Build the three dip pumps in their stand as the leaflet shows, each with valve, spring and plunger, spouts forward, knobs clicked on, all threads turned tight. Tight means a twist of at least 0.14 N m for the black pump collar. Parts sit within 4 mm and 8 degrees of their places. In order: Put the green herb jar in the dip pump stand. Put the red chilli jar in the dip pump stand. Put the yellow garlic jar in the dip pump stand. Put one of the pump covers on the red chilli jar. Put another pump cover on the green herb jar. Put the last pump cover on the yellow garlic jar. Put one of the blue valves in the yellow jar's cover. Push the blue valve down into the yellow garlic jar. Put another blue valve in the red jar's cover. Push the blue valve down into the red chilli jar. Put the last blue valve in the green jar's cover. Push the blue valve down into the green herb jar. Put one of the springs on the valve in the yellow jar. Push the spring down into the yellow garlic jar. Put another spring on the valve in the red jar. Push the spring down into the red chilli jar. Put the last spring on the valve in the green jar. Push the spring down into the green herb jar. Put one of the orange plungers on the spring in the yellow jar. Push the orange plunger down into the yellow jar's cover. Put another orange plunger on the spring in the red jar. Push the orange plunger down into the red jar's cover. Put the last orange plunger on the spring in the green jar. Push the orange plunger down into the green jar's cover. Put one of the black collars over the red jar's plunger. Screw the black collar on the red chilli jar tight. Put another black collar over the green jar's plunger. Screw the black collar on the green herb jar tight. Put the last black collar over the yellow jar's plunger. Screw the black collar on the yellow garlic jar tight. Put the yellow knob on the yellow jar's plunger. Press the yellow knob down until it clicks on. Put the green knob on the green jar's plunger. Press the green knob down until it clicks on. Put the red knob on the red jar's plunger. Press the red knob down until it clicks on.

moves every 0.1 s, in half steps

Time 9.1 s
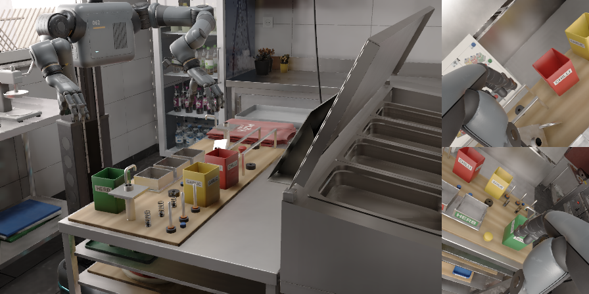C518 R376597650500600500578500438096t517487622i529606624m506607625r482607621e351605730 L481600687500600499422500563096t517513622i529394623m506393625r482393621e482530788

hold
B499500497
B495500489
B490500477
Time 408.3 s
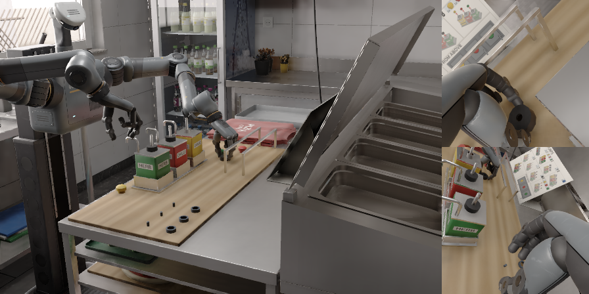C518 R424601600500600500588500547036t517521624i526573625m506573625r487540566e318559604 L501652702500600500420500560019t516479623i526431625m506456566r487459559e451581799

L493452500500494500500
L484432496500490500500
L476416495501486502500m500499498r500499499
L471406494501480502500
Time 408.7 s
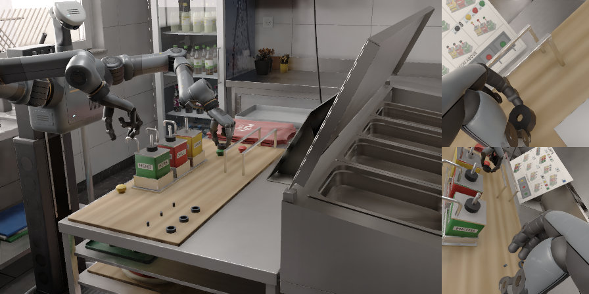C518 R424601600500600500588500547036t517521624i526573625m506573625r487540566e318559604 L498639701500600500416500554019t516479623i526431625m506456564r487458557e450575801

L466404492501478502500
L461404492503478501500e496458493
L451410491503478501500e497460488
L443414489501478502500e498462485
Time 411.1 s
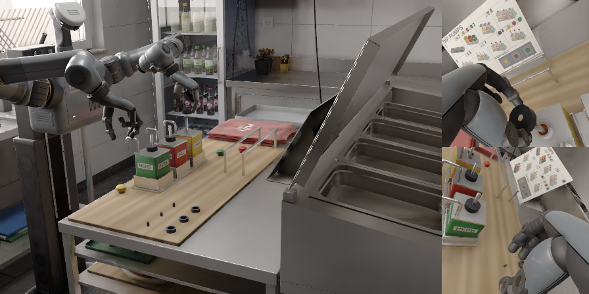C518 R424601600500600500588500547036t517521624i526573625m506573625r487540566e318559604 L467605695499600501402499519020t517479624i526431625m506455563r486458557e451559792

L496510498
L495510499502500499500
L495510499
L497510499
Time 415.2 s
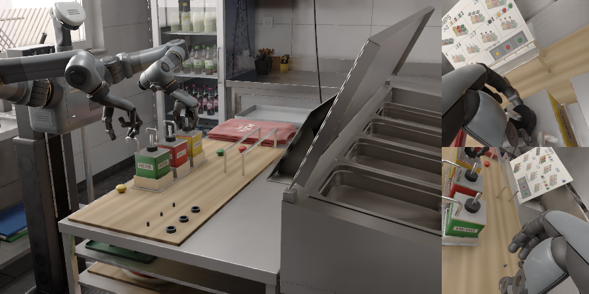C518 R424601600500600500588500547036t517521624i526573625m506573625r487540566e318559604 L466621695500600501402499519020t517479624i526431625m506455563r486458557e453565791

L500500500500508500500
L502500499500524500500
L502500499501546502500
L502502499499572503500
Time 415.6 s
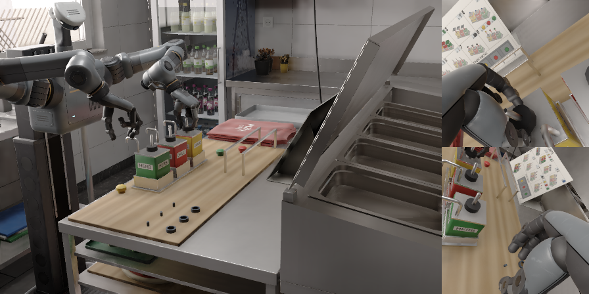C518 R424601600500600500588500547036t517521624i526573625m506573625r487540566e318559604 L466621695499600502410499543020t516479624i526431625m506455563r486458557e451566795

L503502498499588503500
L502500499498592501500e472494551
L502502499497592502500
L501502497498590504500
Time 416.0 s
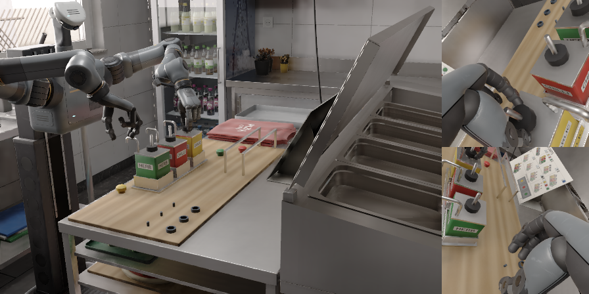C518 R424601600500600500588500547036t517521624i526573625m506573625r487540566e318559604 L467621694500600501457499590019t517478624i526431625m506455563r486458557e446565805

L501502497499588503500
L502502499499588503500
L499502498499590503500
L499502498499592503500e529520454
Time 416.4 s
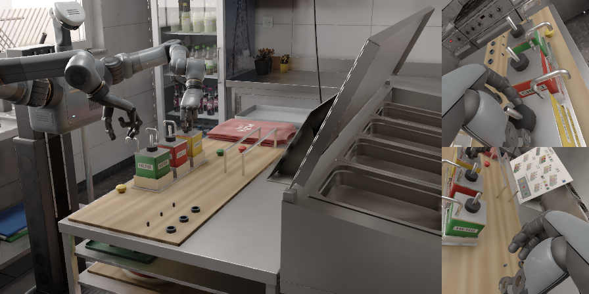C518 R424601600500600500588500547036t517521624i526573625m506573625r487540566e318559604 L467621694500600501522499598019t517478624i526430625m506455563r486458557e448567802

L498500497499594503500
L496500498499594503500
L497500499499580503500
L497500499500544500500
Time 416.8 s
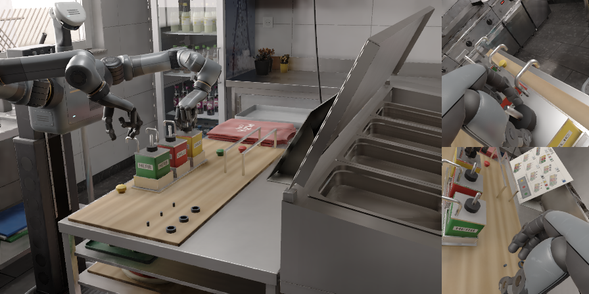C518 R425602600500600500588500547036t517521624i526573625m506573625r487540566e318559604 L466621693499600500574501568019t517478624i526430625m506455563r486458557e454573790

L498500501502514499500
hold
hold
hold
L500502500t501495499i499506499
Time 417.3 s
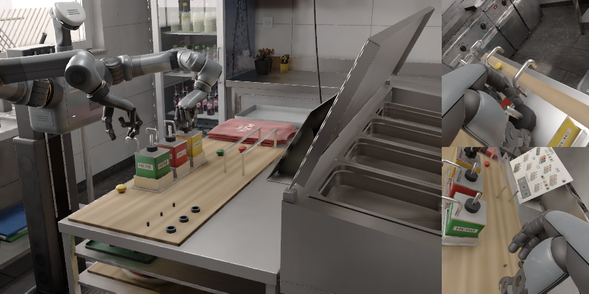C518 R424601600500600500588500547036t517521624i526573625m506573625r487540566e318559604 L466621694500600501575500566019t516478624i526430625m506455563r486458557e455573788

L500504500500496500500t500499500i500501500
L501506502500482500500t500501500i500499500e495492515
L501508502500464500500t500501500i500498500
L502506503502434499500t500502500i500498500
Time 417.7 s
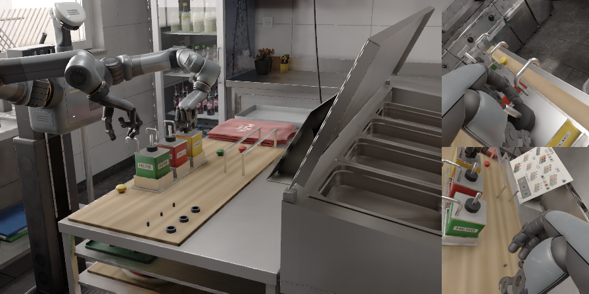C518 R424602600500600500588500547036t517521624i526573625m506573625r487540566e318559604 L466622694500600501565499576022t516480624i526429625m506455563r486458557e454572791

L503502505501406497500t500503500i500497500
L502498503501402497500t500504500i500495500m500501504r500501503e464460562
L499498503499410498500t501503500m500500506r500502506
L499498503499414498500i500498500m500500506r500502507
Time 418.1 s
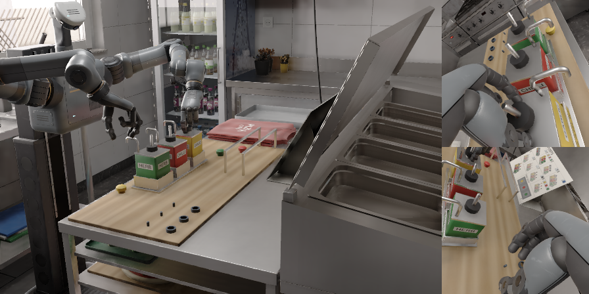C518 R424601600500600500588500547036t517521624i526573625m506573625r487540566e318559604 L467622695499600502503498600027t516483624i526424625m506456566r487459559e447565803

L500500500499414498500m500500506r500501506
L500500500501414497500m500500505r500500504
L498500504501406497500m500501505e510518490
L498500504501396497500r500500502
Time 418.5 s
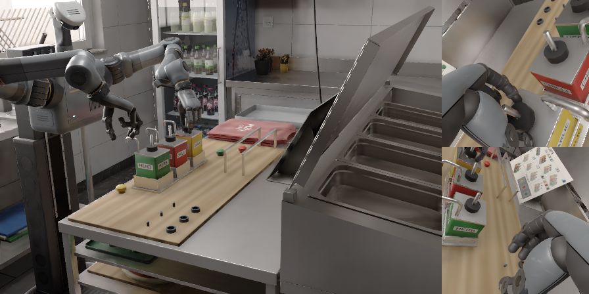C518 R424601600500600500588500547036t517521624i526573625m506573625r487540566e318559604 L467623695499600502441498581028t517484624i526424625m506456573r487460566e446565805

L498498501500390496500r500500501
L497498499500390496500
L497498499501424497500
hold
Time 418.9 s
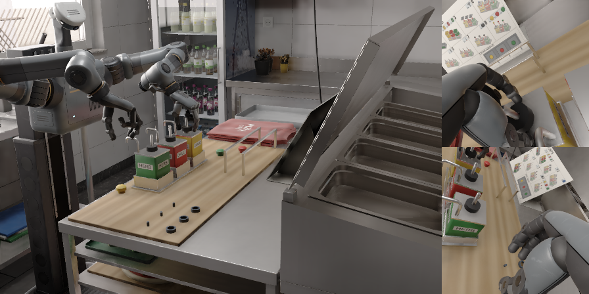C518 R424602600500600500588500547036t517521624i526573625m506573625r487540566e318559604 L466622695499600500402499522027t517484624i526424625m506456574r487460567e453568792

L501500502502494499500
hold
hold
L500500500t500498500i500502500
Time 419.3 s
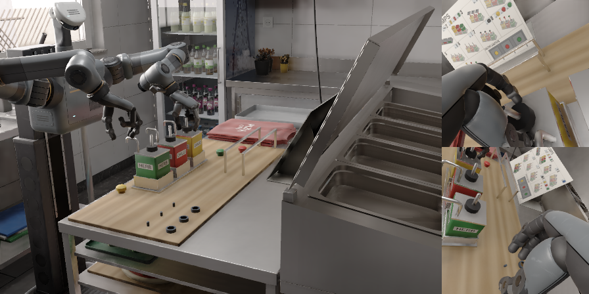C518 R424601600500600500588500547036t517521624i526573625m506573625r487540566e318559604 L466622695500600501402500519027t517484624i526424625m506456574r487460567e453568791

L500498500501502502500t500495500i500506500
hold
L499498503500502500500t500495500i500506500
Lt500496500i500506500
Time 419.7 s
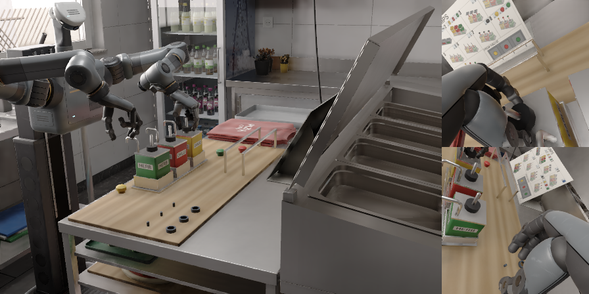C518 R424601600500600500588500547036t517521624i526573625m506573625r487540566e318559604 L466622695499600501402499520021t517480624i526429625m506456574r487460567e453568791

L501500502500504500500t500501500i500502500
L502500499500518500500t500497499i500506498
L500500500500536500500t500491498i499509497m500500497r500500497
L501502502499566503500t501487498i499512497e475494553
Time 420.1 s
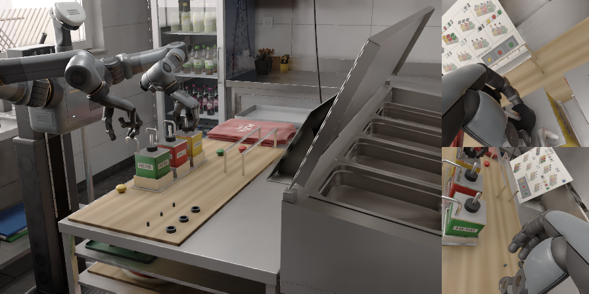C518 R424602600500600500588500547036t517521624i526573625m506573625r487540566e318559604 L466622695500600501406499534019t517480623i526431625m506456574r487460566e452568795

L503500501499594503500m500500497r500500497
L503500501498602501500m500500497r500500497
L502500499497600502500i499512497m500500497r500500497
L503500498498594504500m500500497r500500497
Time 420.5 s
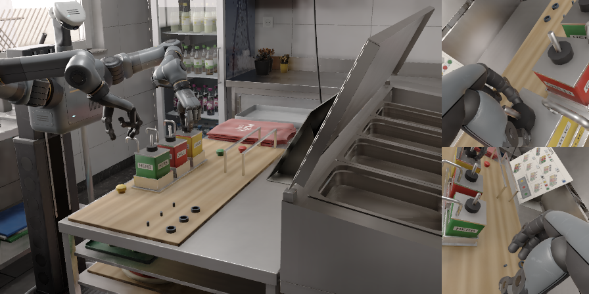C518 R424601600500600500588500547036t517521624i526573625m506573625r487540566e318559604 L467622695500600502451498587018t517478623i526430625m506456570r487460562e446567806

L503502498499590503500t501490498m500500497r500500497
L502502499499590503500
L499500498499596503500m500500497r500499497e526528464
L499500498499602503500
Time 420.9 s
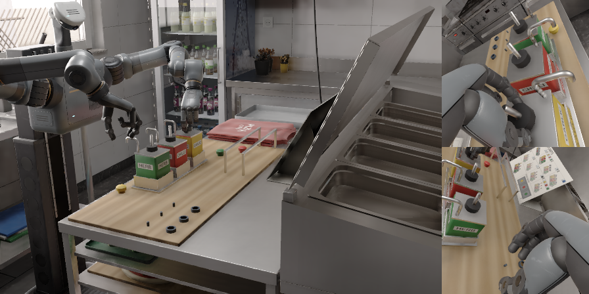C518 R424601600500600500588500547036t517521624i526573625m506573625r487540566e318559604 L467622694500600502517498599018t517478623i526430625m506456567r487459559e448569802

L498500497499606503500
L496500498500602504500m500499498r500499499
L497500499500566504500
L498500501499526503500
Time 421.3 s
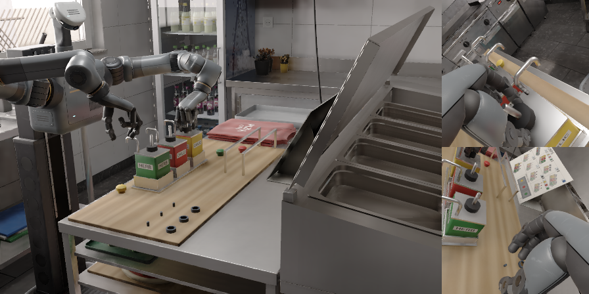C518 R424602600500600500588500547036t517521624i526573625m506573625r487540566e318559604 L467622694500600501574500567018t517478623i526430625m506455564r487458557e455576789

hold
hold
L500500500
Lt501494499i499507498
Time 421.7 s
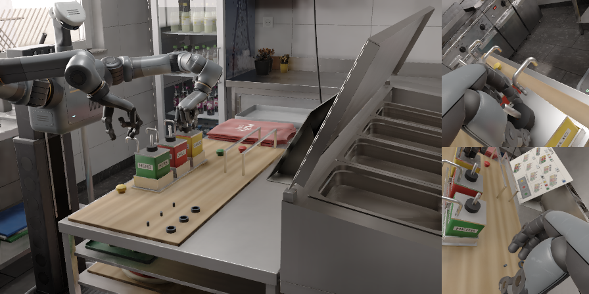C518 R424601600500600500588500547036t517521624i526573625m506573625r487540566e318559604 L466622694499600501576500565018t516478623i526430625m506455564r487458557e455577788

L500498500500498500500t500499500i500501500
L501498502500490500500t500501500i500499500
L501500502500478500500t500502500i500499500
L503500501502456499500t500502500i500498500e486480536
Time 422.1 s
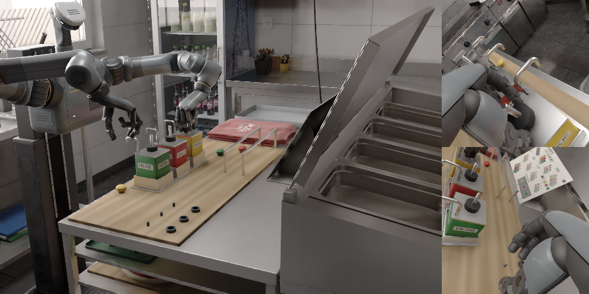C518 R424601600500600500588500547036t517521624i526573625m506573625r487540566e318559604 L467622694499600501570500571021t516479623i526428625m506455564r487458557e454576790

L503500501502430499500t500503500i500498500
L502498503501414497500t501504500i501495500m500501504r500501503
L500500504501408497500m500500506r500501505
L500500504499408498500i500498500m500500506r500500506
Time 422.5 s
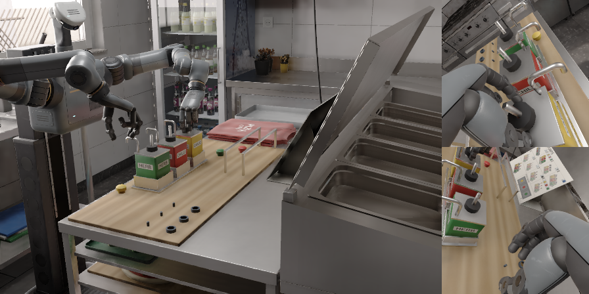C518 R424601600500600500588500547036t517521624i526573625m506573625r487540566e318559604 L467622695500600502518498598026t516483623i526424625m506456567r487459559e449570802

L499500503499410498500m500500506r500501506
L498498501499410498500m500500505r500501505
L498498501501410497500m500500504
L498500501501408497500r500500502e511500482
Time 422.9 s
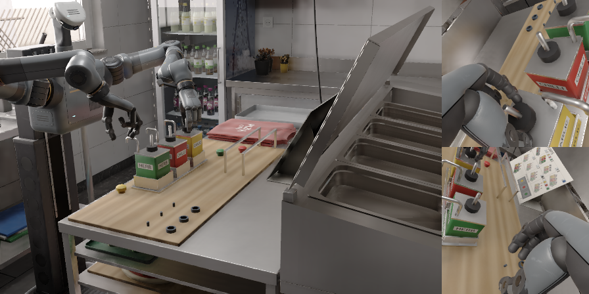C518 R424601600500600500588500547036t517521624i526573625m506573625r487540566e318559604 L467622695499600502452498588027t517484623i526424625m506456574r487460566e446568806

L498500501501406497500
L498500501501406497500
L498500501501406497500
L498500501501422497500e527498434
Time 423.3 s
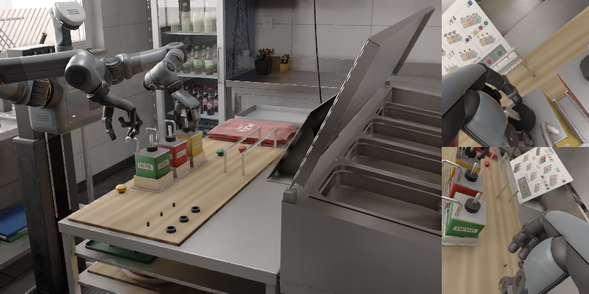C518 R424601600500600500588500547036t517521624i526573625m506573625r487540566e318559604 L466622696499600500407499537027t517484623i526424625m506456574r487460567e451569796

L498498501502458496500
L498498501502486499500m500500501
hold
hold
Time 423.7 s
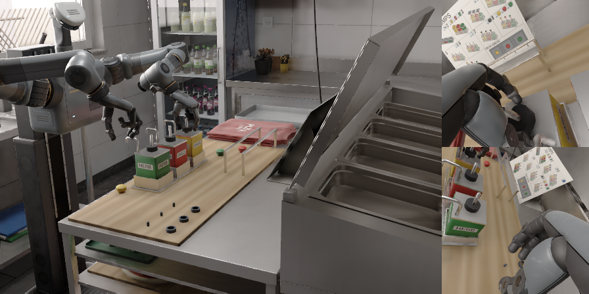C518 R424601600500600500588500547036t517521624i526573625m506573625r487540566e318559604 L466622696500600501402500518027t517484623i526424625m506456575r487460567e453568791

Lt500496500i499505500
Lt500495500i499506500
L497502499500502500500
Lt500499500i499506500
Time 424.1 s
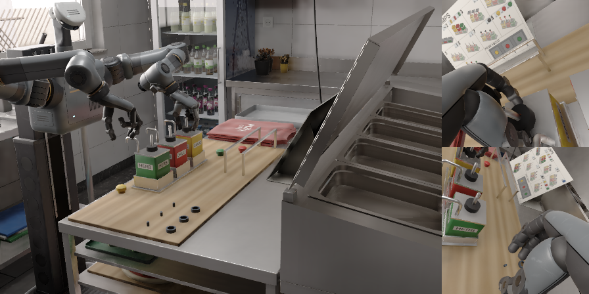C518 R424601600500600500588500547036t517521624i526573625m506573625r487540566e318559604 L466622696500600501402499519021t516480624i526429625m506456575r487460567e453568791

L498500501500502500500t500501500i500502500
L500500500500506500500t501496500i500506499m500500499r500500499
L500500500500518500500t501491498i499510497m500500497r500500497
L500500500501534502500t501488498i499513496
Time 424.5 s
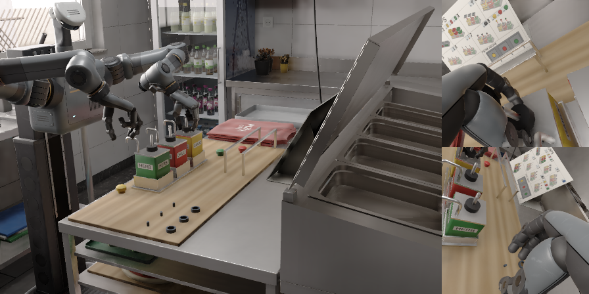C518 R425602600500600500588500547036t517521624i526573625m506573625r487540566e318559604 L466622695500600501403500525020t517479624i526431625m506456574r487460566e453569793

L500500500499566503500t500491498i499510497m500500497r500500497
L502500499499594503500t500495500i499506499m500500497r500500497
L502500499498602501500t501494499i499507498m500500497r500500497
L502500499498600501500t501492499i499509498m500500497r500500497
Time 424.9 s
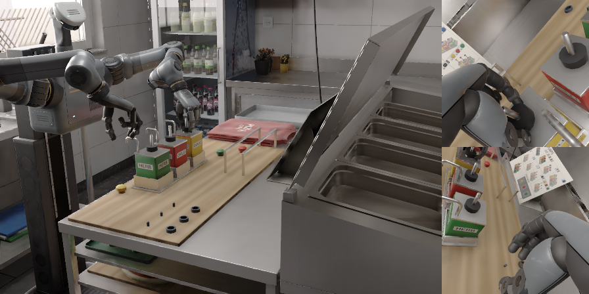C518 R424601600500600500588500547036t517521624i526573625m506573625r487540566e318559604 L466622695500600502435498576019t516479623i526431625m506456570r487460562e447568804

L502500499499596503500t501491498i499511497m500500497r500500497e487484517
L502500499499592503500t501490498i499512497m500500497
L502500499499590503500m500500497r500499497
L499500498498592504500m500500497e524534470
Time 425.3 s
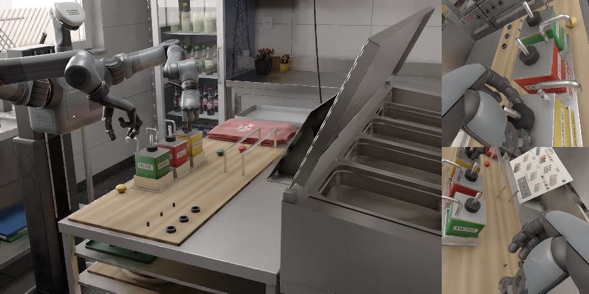C518 R424601600500600500588500547036t517521624i526573625m506573625r487540566e318559604 L467622694500600502499498600019t517478623i526431625m506456567r487459559e447567804

L498500497498596504500m500500497
L498500497499604503500m500499498r500499499
L496498498499604503500
L496498498500570504500
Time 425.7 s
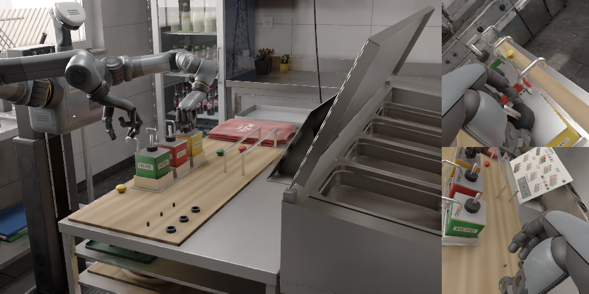C518 R424601600500600500588500547036t517521624i526573625m506573625r487540566e318559604 L466622694500600500567499574019t516478623i526431625m506455564r487458557e454576792

L497498499501528502500
hold
Lt501492499i499509498r500499500
Lt501496500i500506499
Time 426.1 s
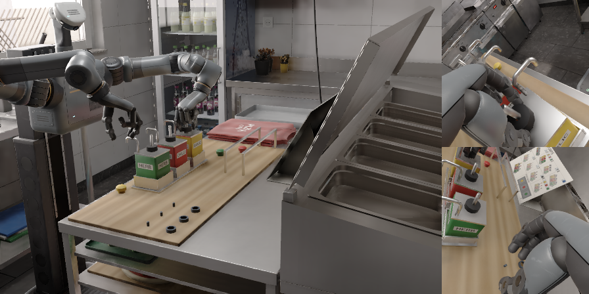C518 R424601600500600500588500547036t517521624i526573625m506573625r487540566e318559604 L466622694500600501575500566019t516479623i526431625m506455564r486458557e455577789

Lt501497500i499505499m500501501r500500501
Lm500501502r500501502
Li500505499
Lm500500502
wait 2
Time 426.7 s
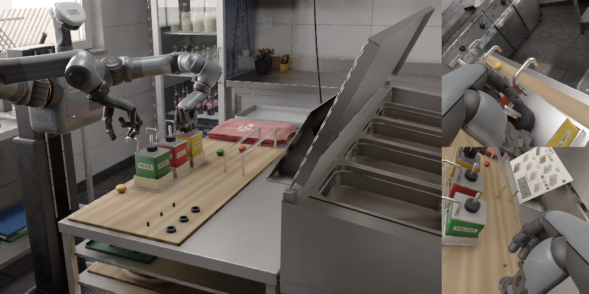C518 R424601600500600500588500547036t517521624i526573625m506573625r487540566e318559604 L466622694500600501575499566020t516480624i526431625m506456566r487458558e455577789

L500498500t501497500i500503500
L500498500500496500500t500499500i500501500m500500499
L499498498500484500500t500501500i500499500
L500498500500464500500t500502500i500498500
L501500502502432499500t500502500i500497500e478474554
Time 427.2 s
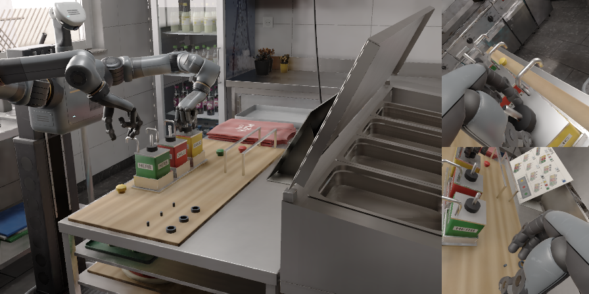C518 R425602600500600500588500547036t517521624i526573625m506573625r487540566e318559604 L466622693500600501566499575023t516482624i526430625m506456566r487458558e454576792

L502500503502406499500t500503500i500497500
L501498506501400497500t500504500i500496500
L500500504499406498500t500502500i500496500m500501504r500501504
L499500503499410498500t501500500m500500506r500501505
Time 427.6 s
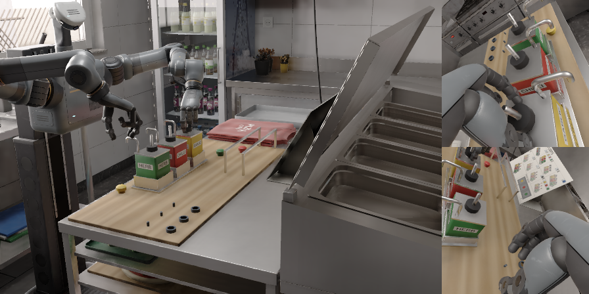C518 R424601600500600500588500547036t517521624i526573625m506573625r487540566e318559604 L467622694499600502502498600028t516485624i526425625m506456566r487458559e448570804

L498500501499412498500m500500506r500501506
L498500501501410497500m500500505r500501505e500512504
L499500503501402497500m500500504
L499500503501394497500
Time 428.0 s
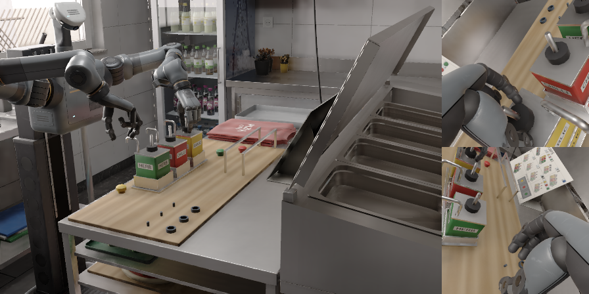C518 R424601600500600500588500547036t517521624i526573625m506573625r487540566e318559604 L466622695499600502438498578028t517484624i526424625m506456573r487460566e447571805

L497500502501388497500
L496500500502396496500
L497498499502434496500
hold
